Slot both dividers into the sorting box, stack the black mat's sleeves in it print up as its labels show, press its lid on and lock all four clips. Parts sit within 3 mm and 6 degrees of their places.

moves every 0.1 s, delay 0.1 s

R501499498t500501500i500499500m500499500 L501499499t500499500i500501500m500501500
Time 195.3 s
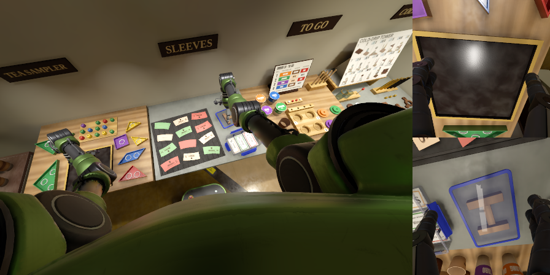C566 R533708394500600500476500597126t500425646i512574647m488574647e541622330 L332708299500600500523500403126t500575645i512426647m488426647e398636266

R504503500504505500500t500509500i500491500m500491500 L498497502503497505500t500491500i500509500m500509500
R507509503511513501500t500512500i500488500m500488500 L494495506508493512500t500488500i500512500m500512500
R513513502518522502500t500511499i500489499m500489499 L493491508513487520500t500489500i500511500m500511500
R519510497523529503500t500510499i500490499m500490499 L496487507517481524500t500489500i500511500m500511500
R524505491524534504500t500511500i500489500m500489500 L501483504521477526500t500489500i500511500m500511500
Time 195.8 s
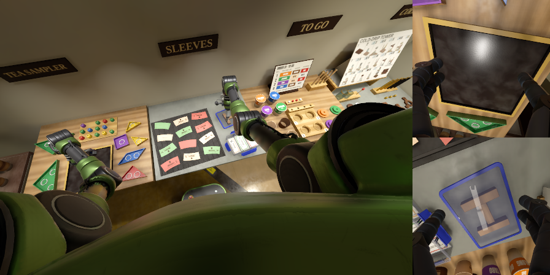C566 R535711395500599514494486599105t500438646i512560647m488560647e544629323 L330706301483598509532514406106t500562646i512439647m488439647e402640263

R528495479523539506500t500512500i500488500m500488500 L514481495523472524500t500489500i500511500m500511500
R531485467521542508500t500512500i500488500m500488500 L528481487526467521500t500489500i500511500m500511500
R534476455517543509500t500512500i500488500m500488500 L544481479527461515500t500489500i500511500m500511500
R536470446512543510500t500512500i500488500m500488500 L556481472528457508500t500489500i500511500m500511500
R537468441508542511500t500512500i500488500m500488500 L561480468528453500500t500489500i500511500m500511500
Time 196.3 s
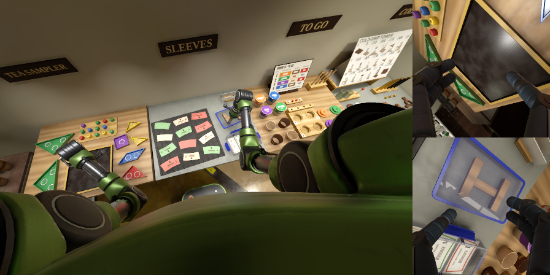C566 R548706384509590542553460575069t500456645i512543647m488543647e551650291 L339698299445580523559558444072t500545646i512456647m488456647e425653247

R537468438505541512500t500512500i500488500m500488500 L562479467528450493500t500489500i500511500m500511500
R537469438502542512500t500512500i500488500m500488500 L557480470527449487500t500491498i500507499m500507499
R538470438500543512500t500512500i500488500m500488500 L551482473525448482500t500497500i500503500m500503500
R539473438497546513500t500512500i500488500m500488500 L543485477523449478500t500491498i500507499m500507499
R541477438496549515500t500503500i500499500m500499500 L538489480521449475500t500482495i500514497m500514497
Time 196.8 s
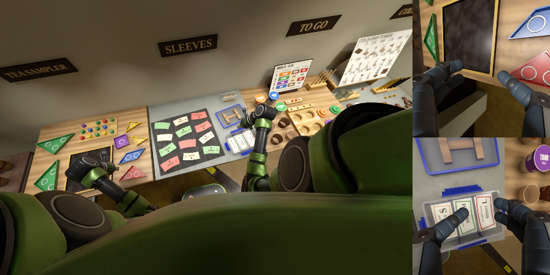C566 R565692358519591537593471523033t500475646i512525647m488525647e551655261 L364689286442581510580554526048t500532645i512468647m488468647e450655230

R542482440495552517500t500510497i500492498m500492498 L533492483518451472500t500496499i500504499m500504499
R542487444494553518500t500504500i500495500m500495500 L530494486516453471500t500508502i500496501m500496501
R536492453495548516500t500504500i500496500m500496500 L526495490513460473500t500511503
R528496463496539514500t500500501 L521495494511468477500
R517498476497526509500t500513495i500490497m500490497 L514496497507479484500
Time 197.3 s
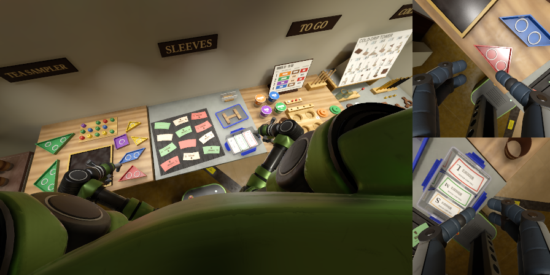C566 R582686333514598516587495451017t500483645i512517646m488517646e543654248 L379686280476597503552510585043t500531645i512470646m488470646e457654227

Rt500500501i500499500m500499500 Li500499500
R503499496499505501500t500507497i500494498m500494498
Rt500494502i500503501m500503501 L500500499500499500500
hold
Ri500503502m500503502
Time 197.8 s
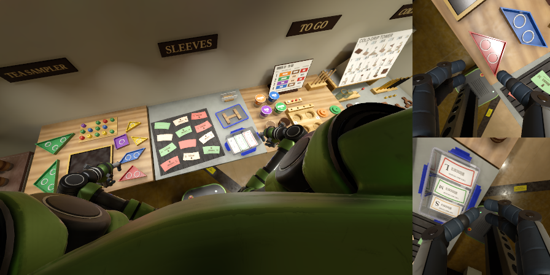C566 R585685328510599511577499437009t500487644i512513645m488513645e540654247 L382685279486599505540501592045t500532645i512469646m488470647e459654228

Rt500498501
hold
hold
hold
R501500499
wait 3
R500499499
B501496503
B501489507
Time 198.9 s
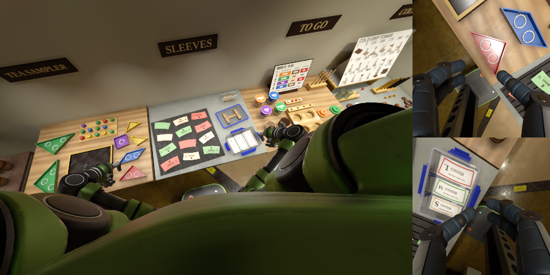C566 R586685328511599511577499437015t500483645i512515647m488515647e540654247 L381685279485599505540501592045t500532645i512469646m488470647e459654228

L501499499 B502480512
B503473517
B505466522
B506459526
B506453529
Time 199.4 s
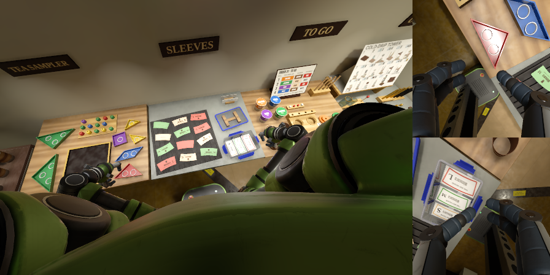C566 R586685329511599511577499437015t500483645i512515647m488515647e539654247 L382685279486599505540501592045t500532645i512469646m488470647e458654228

B507448533
B508444536
B509440538
B510437540
B510434542
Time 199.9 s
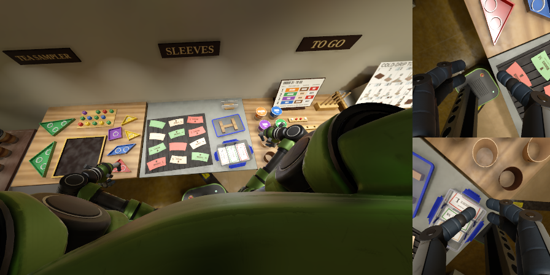C566 R586685328511599512577499437015t500483645i512515647m488515647e538654246 L382686279486599505540501592045t500532645i512469646m488470647e456654228

B510432543
B510432543
B511433543
B510434542
B509436541
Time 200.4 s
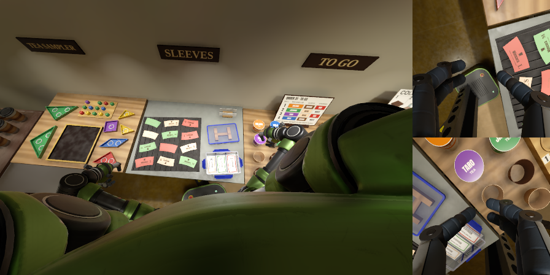C566 R585685328511599511577499437015t500483645i512515647m488515647e536654246 L381685279485599505540501592045t500532645i512469646m488470647e455654227

B509440539
B509444536
B507448533
B506453530
B506459526
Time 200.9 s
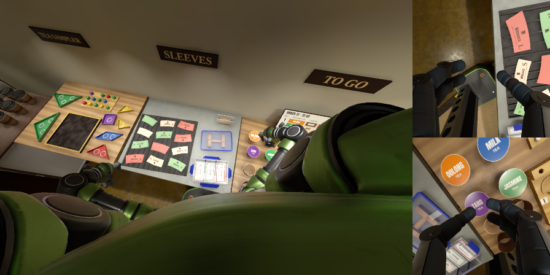C566 R585686328510599511577499437015t500483645i512515647m488515647e539654247 L381685279485599505540501592045t500532645i512469646m488470647e458654227

B505465522
B503472517
B502480513
B502488508
B501495504
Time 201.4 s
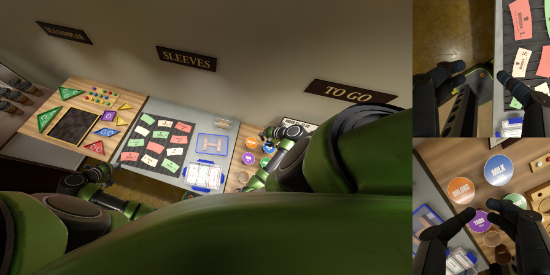C566 R585686328510599511577499437015t500483645i512515647m488515647e538654246 L381685279485599505540501592045t500532645i512469646m488470647e457654227

hold
hold
hold
hold
hold
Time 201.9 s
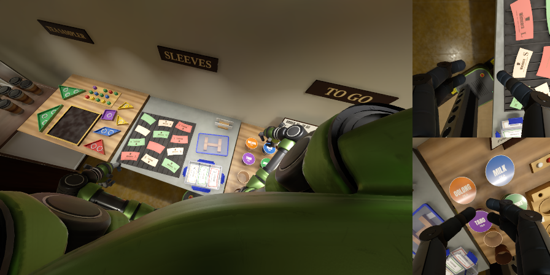C566 R586685328511599511577499437015t500483645i512515647m488515647e541654247 L382686279486599505540501592045t500532645i512469646m488470647e459654228

hold
hold
hold
hold
hold
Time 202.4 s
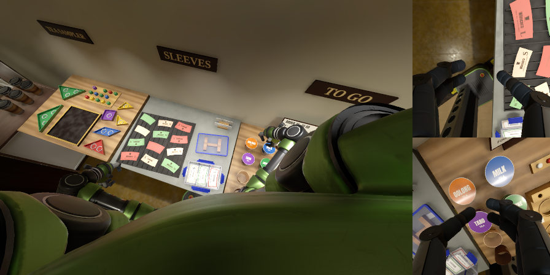C566 R585685328511599511577499437015t500483645i512515647m488515647e540654247 L381685279485599505540501592045t500532645i512469646m488470647e459654228

R500502502501491495500
R500505506503481490500
R497508512505469484500
R494509517506460480500
R490509521507452477500
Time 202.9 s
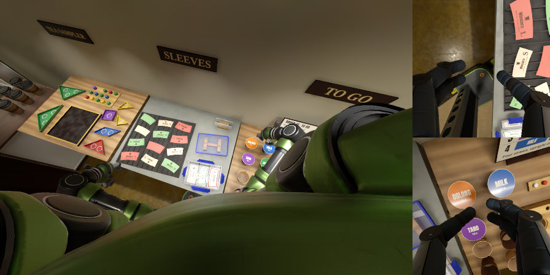C566 R585687331520596519590490458015t500483645i512515647m488515647e540654246 L381685279485599505540501592045t500532645i512469646m488470647e459654228

R486509524508448477500
R482508526509446478500
R479508528510445479500
R476509528510445480500
R474509528510445480500
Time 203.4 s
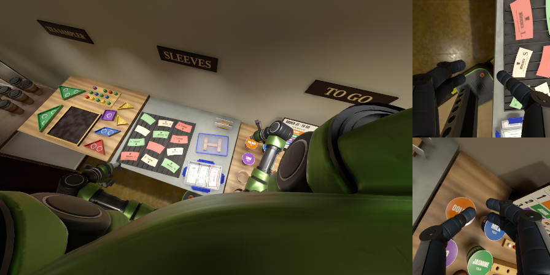C566 R578691344523583551585457530015t500483645i512515647m488515647e543654244 L381685279485599505540501592045t500532645i512469646m488470647e459654228

R472510528509445481500
R471510528509444481500
R470510528509444481500
R470510527509444481500
R471510527509445480500
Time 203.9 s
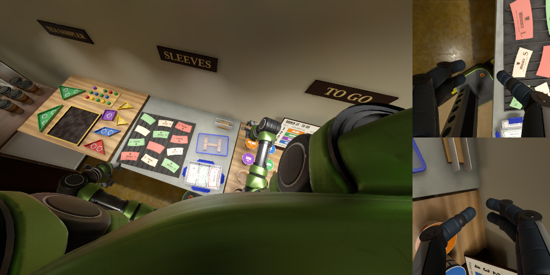C566 R565696357493571570521432571015t500483645i512515647m488515647e547655248 L381685279485599505540501592045t500532645i512469646m488470647e459654228

R472511526509445480500
R472511525508444480500
R473512524507444479500
R474512523507445478500
R476513522506445478500
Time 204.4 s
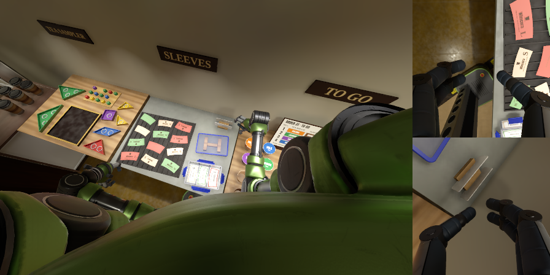C566 R551701369458571556444430545015t500483645i512515647m488515647e551655259 L381685279485599505540501592045t500532645i512469646m488470647e459654228

R478514521505445478500
R479514520504446477500
R481514519504446476500
R482514518503446475500
R483514518503447474500
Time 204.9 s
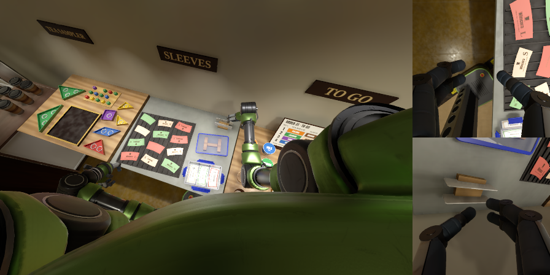C566 R541709378453587517414460468015t500483645i512515647m488515647e551654277 L381685279485599505540501592045t500532645i512469646m488470647e459654227

R484514518502447474500
R486512518502449474500
R488510518501453474500
R490507516501460477500
R492504513501469482500
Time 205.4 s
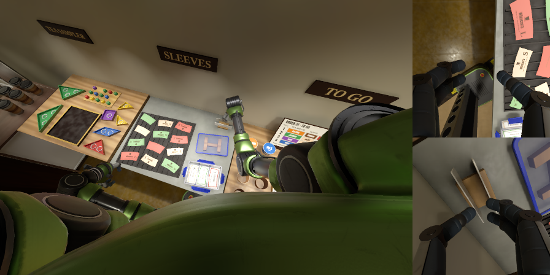C566 R535714385484599496447488416015t500483645i512515647m488515647e548651286 L382685279485599505540501592045t500532645i512469646m488470647e459654227

R496502508501481489500
hold
hold
R501499499
hold
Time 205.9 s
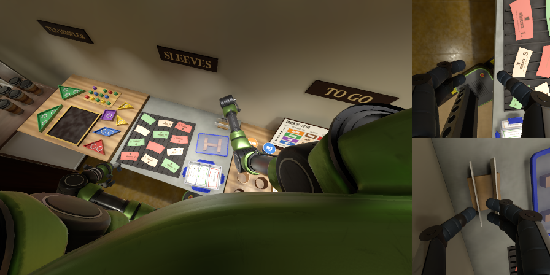C566 R534715388499600494466494406015t500483645i512515647m488515647e545650290 L382685279485599505540501592045t500532645i512469646m488470647e459654227

R500501500
R501511502500497501500
R503522504500494501500
R503530503
R502531501
R501524499501499500500
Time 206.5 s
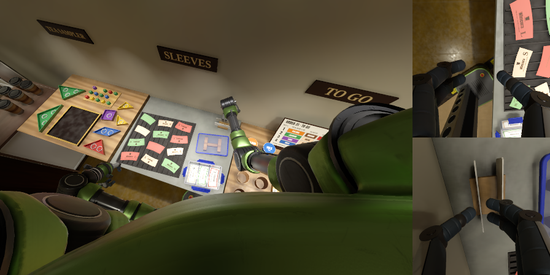C566 R535722390498600494470494405015t500483645i512515647m488515647e546649292 L382685279485599505540501592045t500532645i512469646m488470647e459654227

R500515499
hold
R500502499
hold
Rt500504500i500495500m500495500
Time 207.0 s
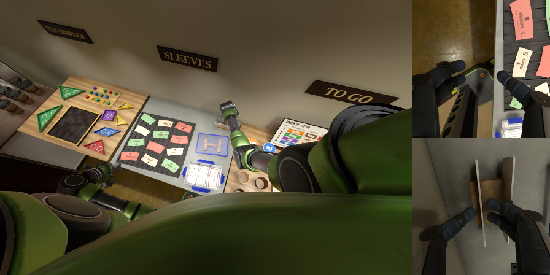C566 R535729390498600495471494404015t500483645i512515647m488515647e545649294 L382685279485599505540501592045t500532645i512469646m488470647e459654227

Rt500505500i500494500m500494500
Rt500505500i500494500m500494500
Rt500505500i500494499m500494499
Rt500505500i500494499m500494499
Rt500505500i500495500m500495500
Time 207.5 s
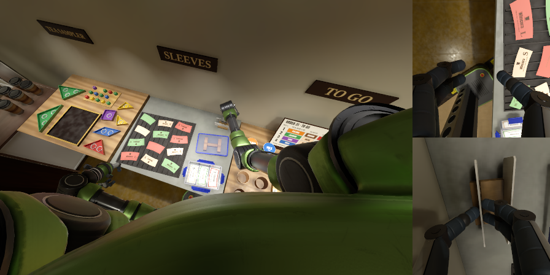C566 R535729390498600495471494404001t500490646i512508647m488508647e545649293 L382685279485599505540501592045t500532645i512469646m488470647e459654227

Rt500502499i500499499m500499499
Rt500506497i500496498m500496498
Rt500510495i500493496m500493496
Rt500510495i500492496m500492496
Ri500491496m500491496
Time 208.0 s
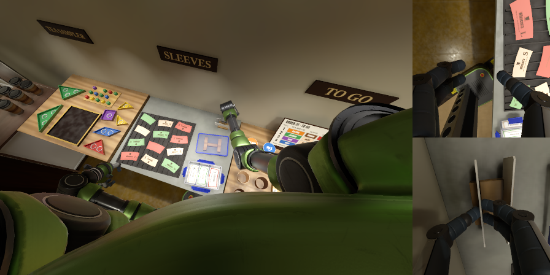C566 R535729390498600495471494404000t500492645i512507646m488507646e545649293 L382685279485599505540501592045t500532645i512469646m488470647e459654227

R500499499m500492497
Ri500492497
hold
hold
R500495499
R500491499
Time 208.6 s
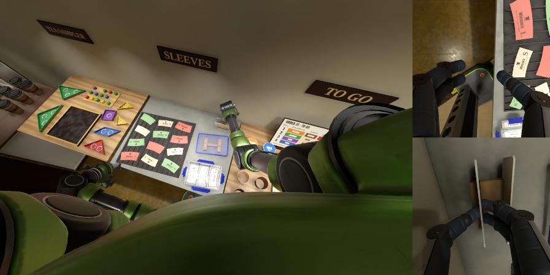C566 R535729390498600495471494404000t500492645i512507646m488507646e545649293 L382685279485599505540501592045t500532645i512469646m488470647e459654227

R500483499
R499477499500502501500
R493469500503512508500
R486465498505524516500
R481466489505537524500
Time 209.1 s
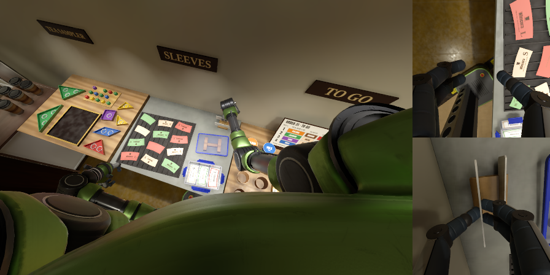C566 R534721390495600496467495406000t500492645i512507646m488507646e546650291 L382685279485599505540501592045t500532645i512469646m488470647e459654227

R478470477504546529500
R480481462500551531500
R482491453497553531500
R484499446494553530500
R486503444493554528500
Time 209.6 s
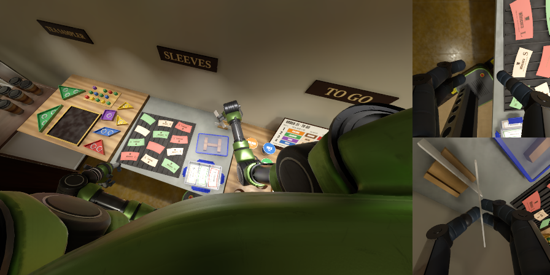C566 R524710379458589517420473446000t500492645i512507646m488507646e548654275 L382685279485599505540501592045t500532645i512469646m488470647e459654227

R487504442492555527500
R489504442491555525500
R491503443490555524500
R493501445490554523500
R495499447490553521500
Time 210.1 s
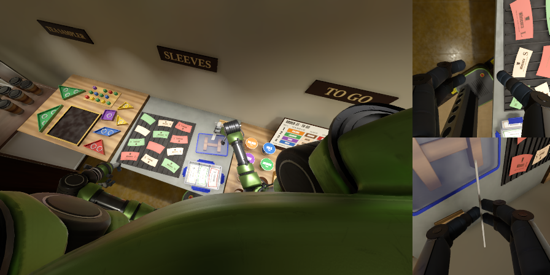C566 R518711352454573551430435529000t500492645i512507646m488507646e556654244 L381685279485599505540501592045t500532645i512469646m488470647e459654228

R496497450490552520500
R497495453490551519500
R498493456489550518500
R498492458488550518500
R496491460488550518500
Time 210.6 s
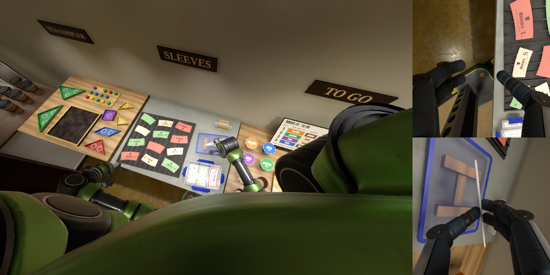C566 R517709333478571566487430570000t500492645i512507646m488507646e565650232 L381685279485599505540501592045t500532645i512469646m488470647e459654228

R494491462487550518500
R492491464486551518500
R489492464484551519500
R485495464482551520500
R481500461479552520500
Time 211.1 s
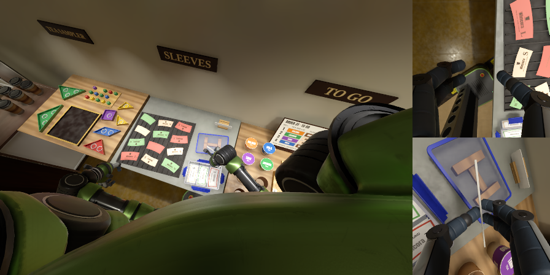C566 R514705316506582556560452564000t500492645i512507646m488507646e576647230 L381685279485599505540501592045t500532645i512469646m488470647e459654228

R480506458477552519500
R480512454474551517500
R482517452473547514500
R484518456475540511500
R488516464479531508500
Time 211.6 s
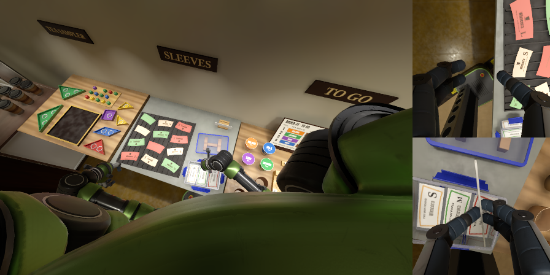C566 R506709296511598515599488508000t500492645i512507646m488507646e582646233 L381685279485599505540501592045t500532645i512469646m488470647e459654228

R493510478487519505500
hold
hold
hold
hold
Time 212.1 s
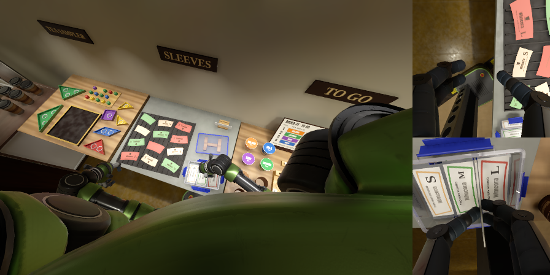C566 R502713286505600493598494481000t500492645i512507646m488507646e584646234 L381685279485599505540501592045t500532645i512469646m488470647e459654228

R501505499500499500500
R501510499
R500511500
R500509501
R500505502
R501503503
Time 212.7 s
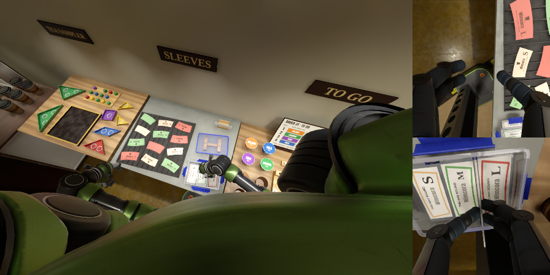C566 R503717286505600493598494482000t500492645i512507646m488507646e583646234 L381685279485599505540501592045t500532645i512469646m488470647e459654228

R501503503501499500500
R501506501502499500500
R500509499504500500500
R500511498505500500500
R500508498
